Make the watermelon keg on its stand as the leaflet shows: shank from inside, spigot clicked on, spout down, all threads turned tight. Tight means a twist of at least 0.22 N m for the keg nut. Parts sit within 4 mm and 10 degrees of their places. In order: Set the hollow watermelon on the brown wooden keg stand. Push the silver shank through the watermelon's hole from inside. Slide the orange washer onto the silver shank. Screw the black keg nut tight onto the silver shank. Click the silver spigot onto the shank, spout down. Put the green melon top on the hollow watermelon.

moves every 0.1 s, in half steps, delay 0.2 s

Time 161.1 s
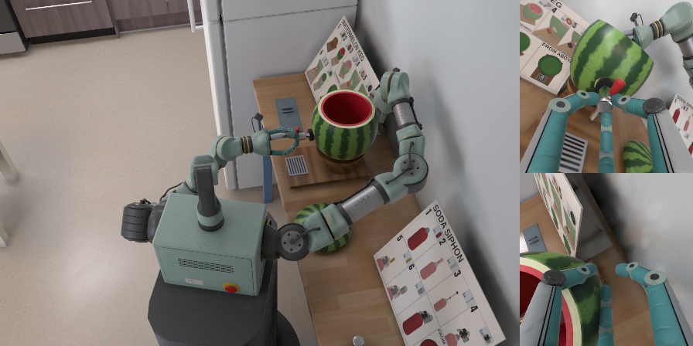C549 R596811583507586551568534434034t500475647i521512646m478512647e594780485 L522828569598500517508410457019t500517644i517490645m486492644e416873531

R483498494 L506498501
R487498492m497499500 L504498501
R489498489m494498500 L502498502
R489498489 L500498502
Rm492498501
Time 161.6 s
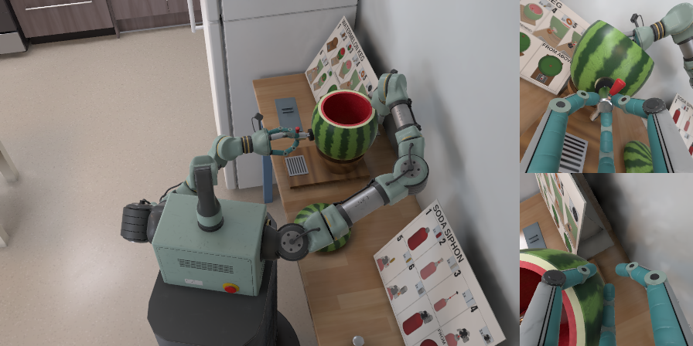C549 R594811582507586551568534435031t500475647i521512646m484515646e595781484 L522828569598500518508410457019t500517644i517490645m486492644e417873532

Rm491498501
Rm490498502
R488498496m490497502
Rm489497502
Rm489496501
Rm488496501
R486498496500502500500m488495501 L501498496
Rm488495501
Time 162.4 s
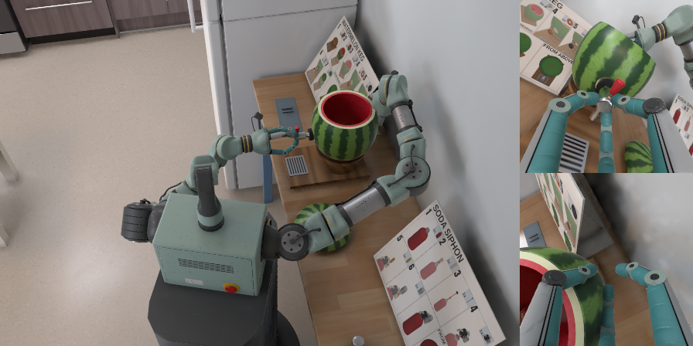C549 R595811581506586551568534435033t500475647i521512646m481514646e595781483 L521828570598500517508410457019t500517644i517490645m486492644e416873532

Rt500499500m487495501
Rm487494502
hold
Rm487493501
Rm487493501
R492498503
R495498507m487493501 L499496496
R499500510m487493500 L497498496
R501498508m489493500 L495498495
R499498506 L494498497
R497496504m493495500 L492498497
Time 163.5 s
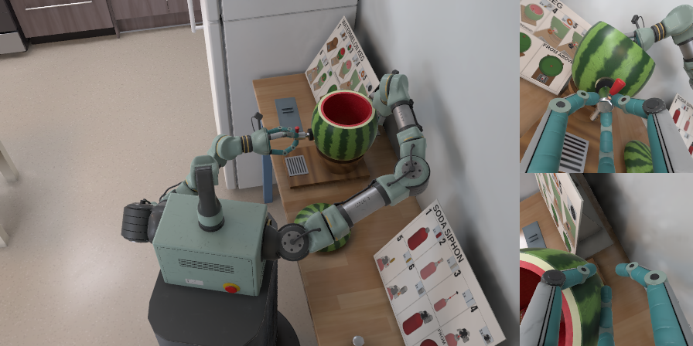C549 R596811582506586551568534435036t500475647i521512646m475512647e595780485 L521828569598500517508410457019t500517644i517490645m486492644e416873532

R496482501m495495500
R494464501m497494499
R492448499m499494499
R492444497m500495499
R494460497m501497499
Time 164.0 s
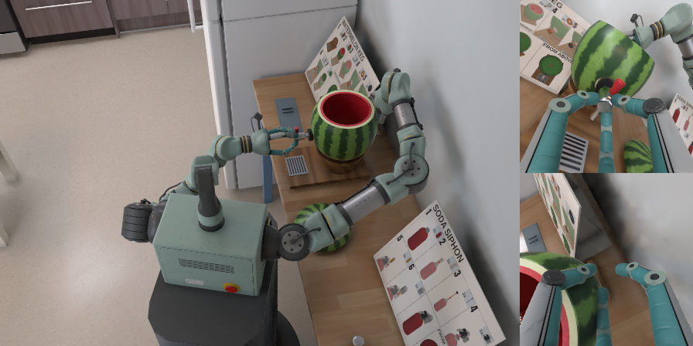C549 R596809583506586551568534434038t500475647i521512646m470509647e593778486 L521828569598500517508410457019t500517644i517490645m486492644e416873532

Rm505503500
R498492498m507506500
Rm506506500
Rm504504500
R496494497 Lt500483491i477513486m520512487
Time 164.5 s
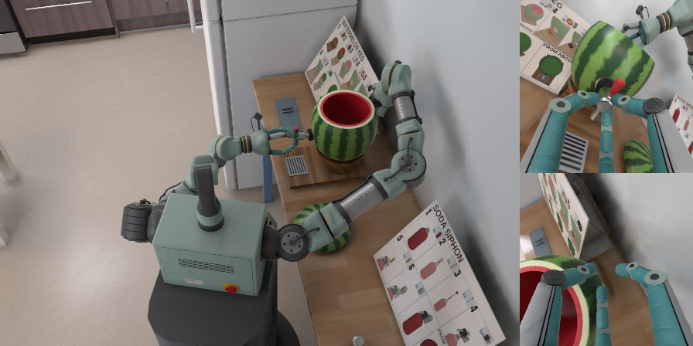C549 R596803583507586551567534434035t500475647i521512646m475510647e592776486 L521828569598500517508410457019t500517644i517490645m486492644e416873532

R496480497 Lt500494497i492505496m507504496
R496458497 Lt500501500i501500500m499500500
R491426491500506502500 Lt500502500i502499500m498499500
R483406480499514508500 Lt500503500i502498500m498498500
R460420450498538518500 L498496500t500503500i503498500m497498500
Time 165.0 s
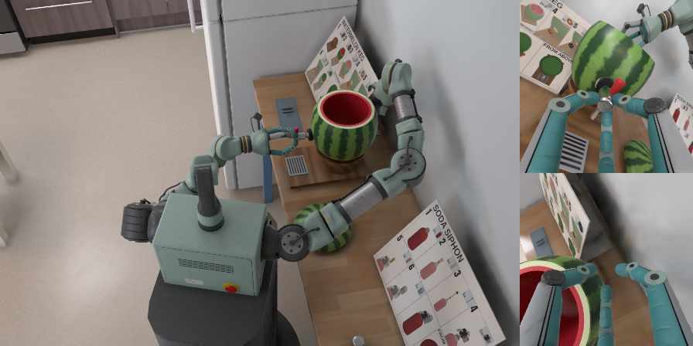C549 R596799583507586551567534434034t500475647i521512646m478512646e591773487 L521828569598500517508410457023t500519645i519490646m485492645e415873532

R438452421494564529500 Lt500509500i506496500m492495501
R419488395493586537500 Lt500508501i505497501m492495502
R410506383493596539500e517492444 L497496496t500507502i504497501m493496502
R407516379495600540500 L481496493t500503501
R405518379495602538500 L457496490
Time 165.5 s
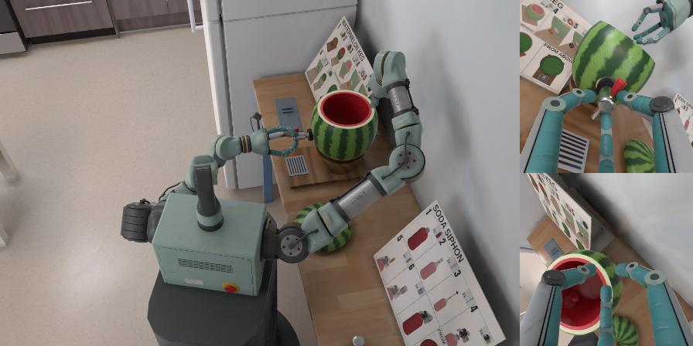C549 R587788571509588546537540416034t500474647i521512646m478512646e590767482 L521828569598500517508410457038t500527645i524486646m478488645e416873532

R407518381496602534500 L433496487m499499500
R412518388496596530500 L419496483i501500500
R429514410497578522500 L414492483499500506500e432500497
R450510437498556516500 L416486483498500516500
R472504466499532510500 L423476486498500532500
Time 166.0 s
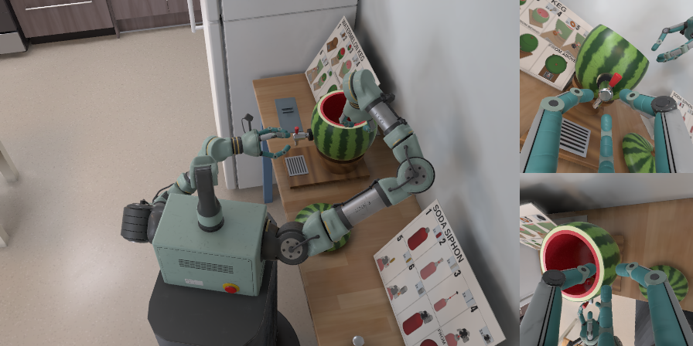C549 R568792546516592535460538417034t500474647i521512646m478512646e593766472 L511828567598500518508410457044t500530646i526485646m474485647e408874531

L433468489498502544500
R495498495 L441460490497502554500
L444456493496502560500
L447454491496502562500
L446454493496504562500
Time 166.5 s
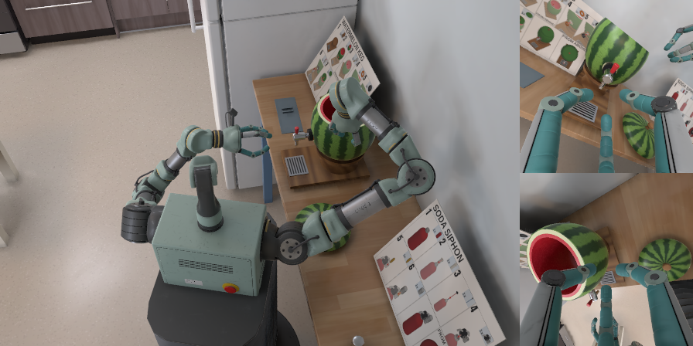C549 R562793538517594530437534430034t500474647i521512646m478512646e593766471 L495823565595528517532415459045t500530646i526485647m474485647e390854545

L445454491494504564500
L442450492493504566500
L439448490495506566500
L435444489495508566500e507334511
L431442489494508564500
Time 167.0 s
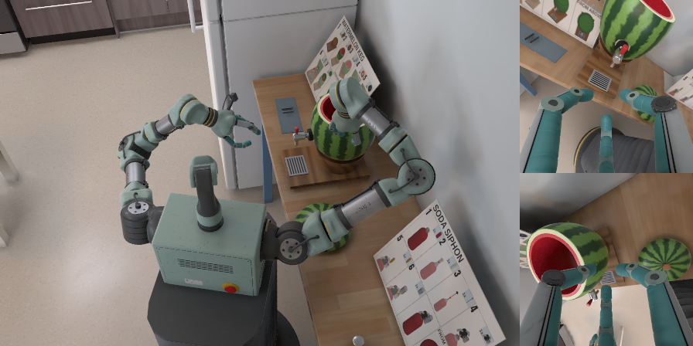C549 R562793538517594530437534430034t500474647i521512646m478512646e593766471 L484816563575565513564434460045t500530646i526485647m474485647e386823556

L427438488494510562500
L417432487494510560500
L407426486494512558500
L397420483495514554500
L393420482494514548500
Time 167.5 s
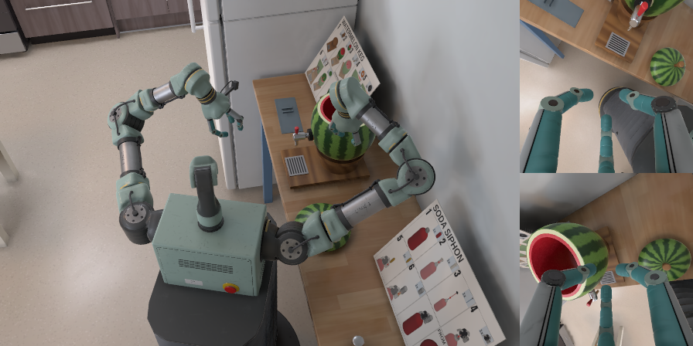C549 R562793538517594530437534430034t500474647i521512646m478512646e593766471 L466804561533594506586473456045t500530646i526485647m474485647e386781553

L403428485495512540500
L421442488494510531500
L451464492
R498498498 L476482495499504510500
hold
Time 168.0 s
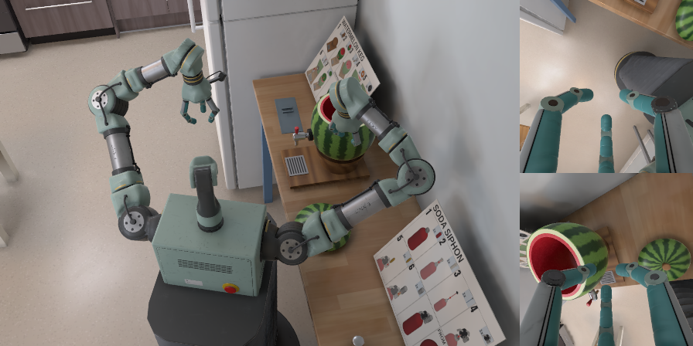C549 R562793538517594530437534430034t500474647i521512646m478512646e593766471 L446790558504600501586497450045t500530646i526485647m474485647e382761542

hold
hold
hold
B501501494
B502502485
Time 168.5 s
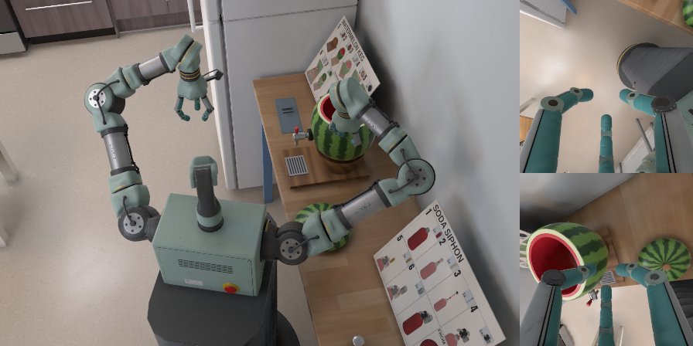C549 R562793538517594530437534430034t500474647i521512646m478512646e593766471 L443788558500600500586500448045t500530646i526485647m474485647e382757540

B503502474
B504503464
B506504453
B507506444
B508506436
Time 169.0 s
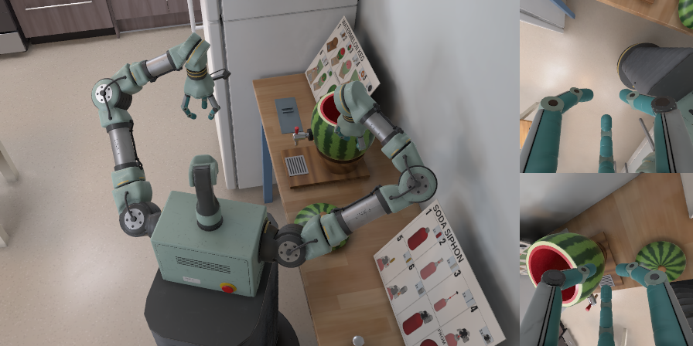C549 R567793532519594528433534434034t500474647i521512646m478512646e593766463 L450788560500600500582500443045t500530646i526485647m474485647e388757546

B508506430
B509507425
B510507421
B511507418
B510507417
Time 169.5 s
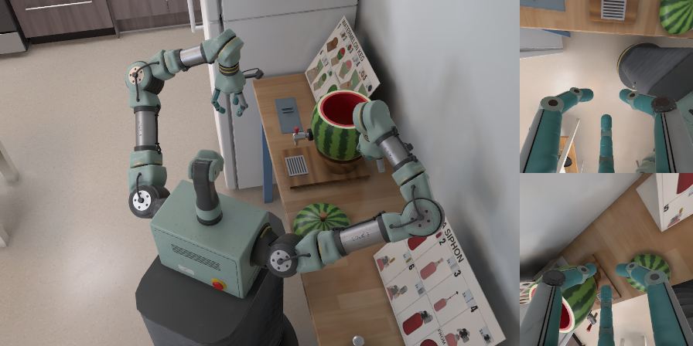C549 R582793506526594523418534454034t500474647i521512646m478512646e589766429 L478788564500600500564500423045t500530646i526485647m474485647e417757569

B510508418
B510507420
B509507424
B508506430
B508506436
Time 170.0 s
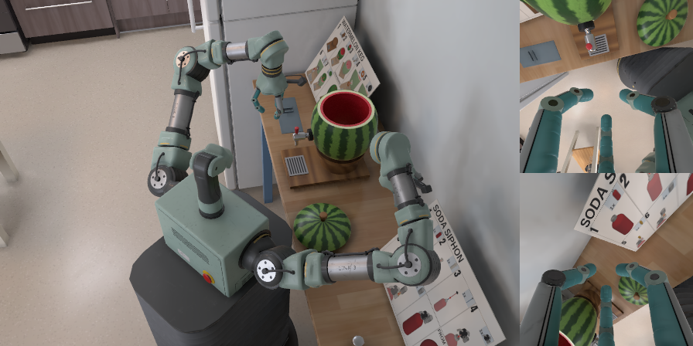C549 R591793473531594514408534481034t500474647i521512646m478512646e576766398 L508788560500600500538500408045t500530646i526485647m474485647e451757582

B507505444
B506505452
B505504462
B503503473
B502501484
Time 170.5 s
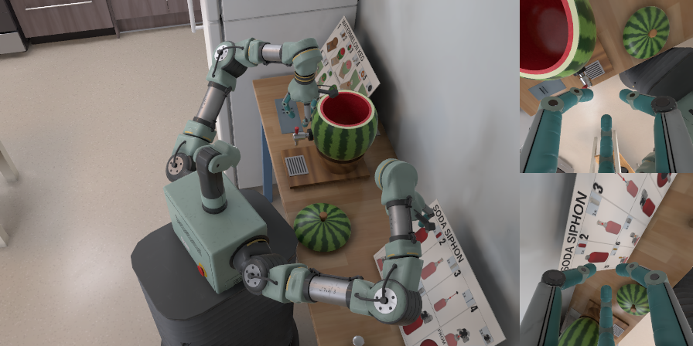C549 R592793449534594507406534500034t500474647i521512646m478512646e562766381 L529788551500600500518500402045t500530646i526485647m474485647e475757585

hold
hold
hold
hold
L499510490
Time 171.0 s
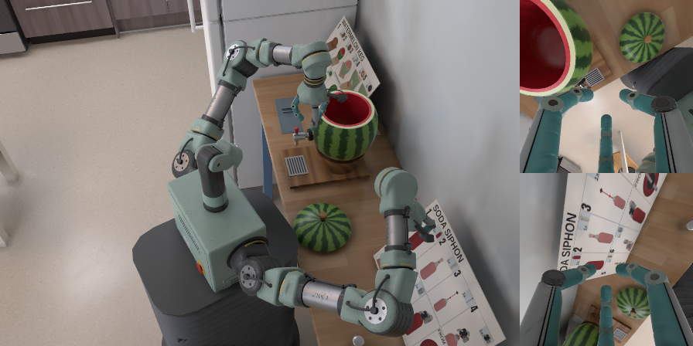C549 R591793445534594506406534504034t500474647i521512646m478512646e560766378 L532788549500600500514500401045t500530646i526485647m474485647e479757585

L502526476
L510552452
L515574434
L520592419
L520600410
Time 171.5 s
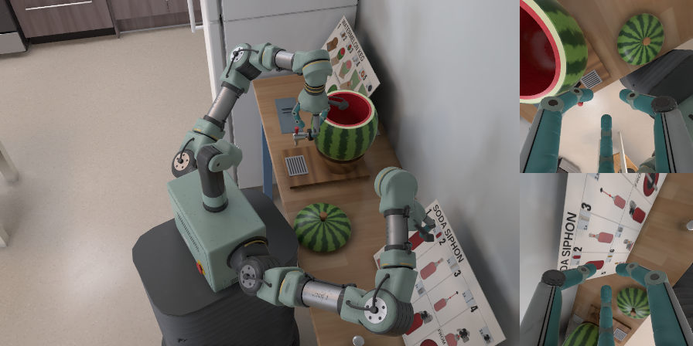C549 R591793445534594506406534504034t500474647i521512646m478512646e560766378 L534794544500600501514501401045t500530646i526485647m474485647e482760585

L520602407e590584473
L521602406e587588467
L521602409e585588459
L521602409
L520600410
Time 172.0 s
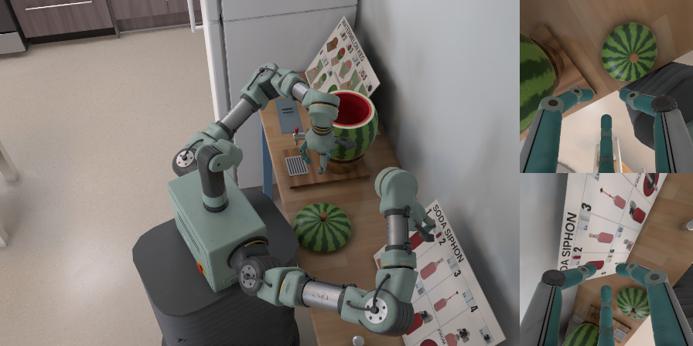C549 R591793445534594506406534504034t500474647i521512646m478512646e560766378 L539818523500600501514501401045t500530646i526485647m474485647e504780579

L518594414
L513574433
L509552454499500499500
L502526476
hold
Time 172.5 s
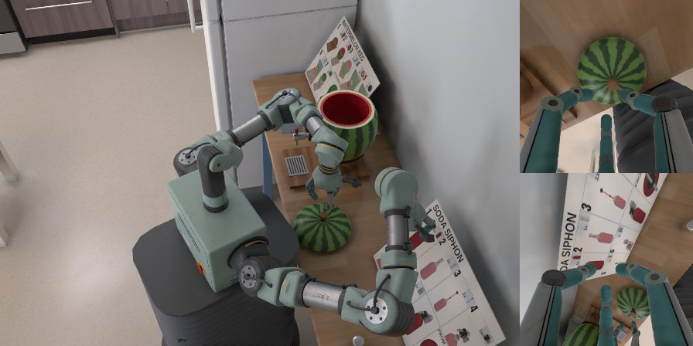C549 R591793445534594506406534504034t500474647i521512646m478512646e560766378 L543837506499600500514501401045t500530646i526485647m474485647e516794568

hold
hold
hold
L497510500
L494524500
L492546500
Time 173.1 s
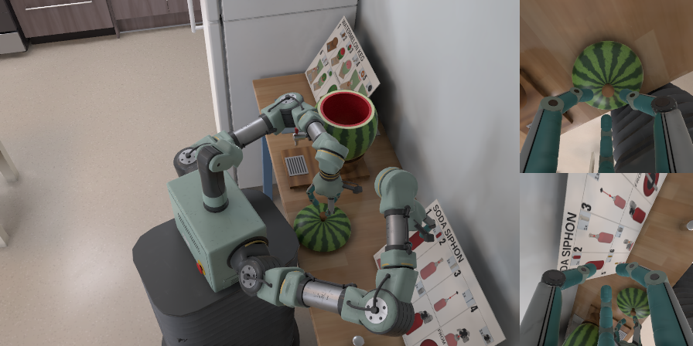C549 R591793445534594506406534504034t500474647i521512646m478512646e560766378 L544838504500600500514500401045t500530646i526485647m474485647e517795567

L490562498e503556506
L493564498
L494556500
L497538500
L497524500
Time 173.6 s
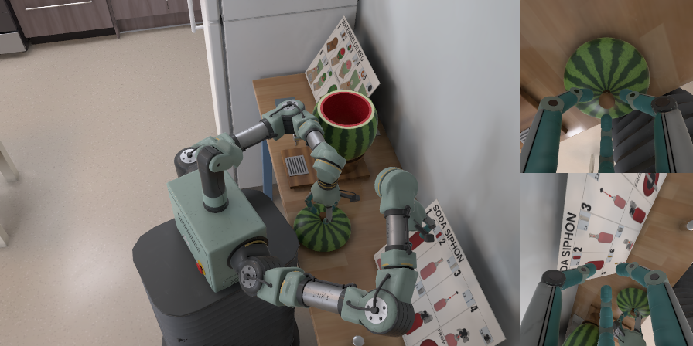C549 R591793445534594506406534504034t500474647i521512646m478512646e560766378 L543851504500600500514500401045t500530646i526485647m474485647e517805568

L497512500
hold
hold
Lt500497500i496502500m504502500
Lt500489500i490506500m510506500
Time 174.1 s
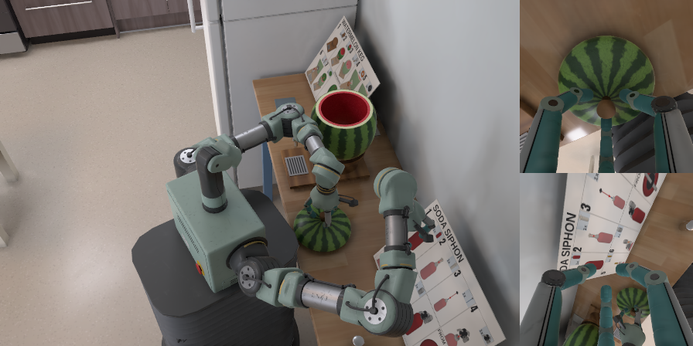C549 R591793444534594506406534504034t500474647i521512646m478512646e560766379 L542854504500600500514500401045t500530646i526485647m474485647e517807569

Lt500489500i490506500m510506500
Lt500488500i489506500m511506500
Lt500493500i494503500m505503500
Lt500493497i490505495m509506495
Lt500485492i481511487m520511487
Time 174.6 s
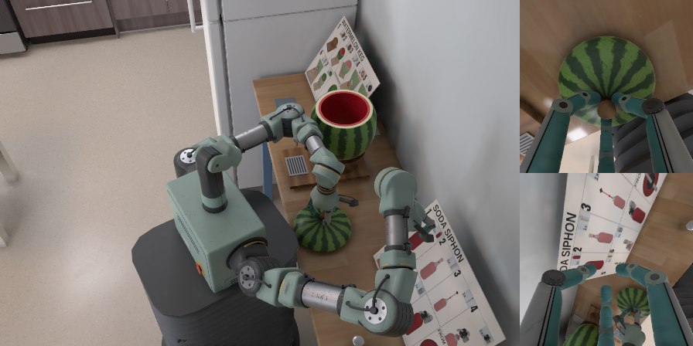C549 R591793445534594506406534504034t500474647i521512646m478512646e560766379 L543854504500600500514500401017t500516647i514492647m486492647e517807569

Lt500477486i473516479m528516478
Lt500477486i472516478m529516477
Lt500479487m527516479
Li474515479
hold
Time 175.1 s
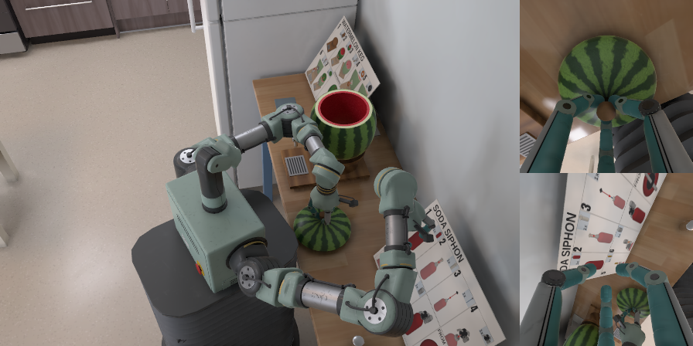C549 R591793444534594506406534504034t500474647i521512646m478512646e560766379 L543854504500600500514500401008t500512644i510494644m490494644e517807569

L497496500
hold
L497494500
L497480500
L497460500
L500424500
L497390500
L494358497e495406489
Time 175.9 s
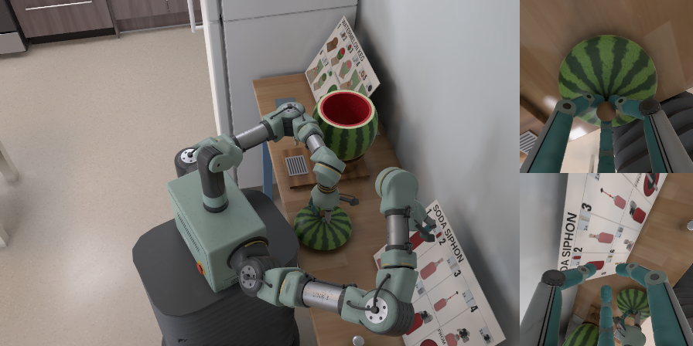C549 R592794445534594506406533504034t500474647i521512646m478512646e560766379 L543850504499600500514500401008t500512644i510494644m490494644e517804568

L493350498e491400484
L496350498e484394483
L498352504
L502356517
L506364536
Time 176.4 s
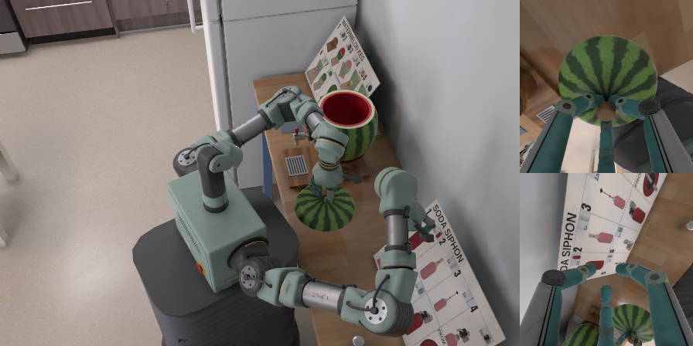C549 R591793445534594506406534504034t500474647i521512646m478512646e560766378 L543823504500600500514500401008t500512644i510494644m490494644e516787566

L514378561
L519392584
L525408603
L528418611
L530424620e453452508
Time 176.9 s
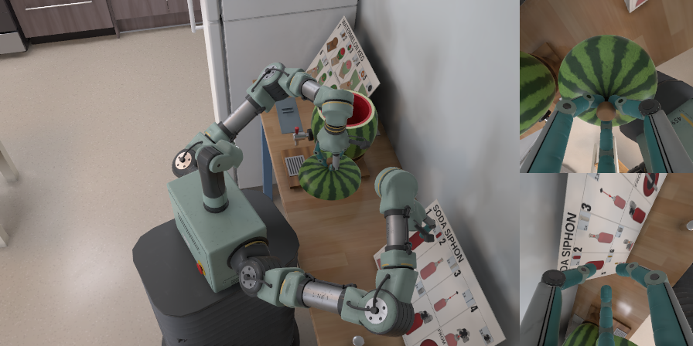C549 R591793445534594506406534504034t500474647i521512646m478512646e560766378 L546795517500600500514500401008t500512644i510494644m490494644e503761567

L530428623e459456500
L531438627e471462492
L533448631e481468485
L534466635e495482483
L535482637e511498479
